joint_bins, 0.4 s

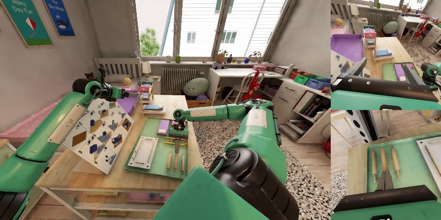R joints 34 85 -55 111 -58 84 -110, 344 -387 32, -40 57 -72, 81 58 1, 0. L joints 76 -10 -54 70 -119 57 0, 656 -298 320, 33 -82 -47, -93 -37 0, 110. Torso joints 509. Base. Head -45 34. Camera 107 -55 581, 59 -59 -55, -71 -71 0

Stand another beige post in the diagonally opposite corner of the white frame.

149 134 149 131 111 143 135 0 128 128 128 128 128 128 128 255 128 128 128 128 128 128
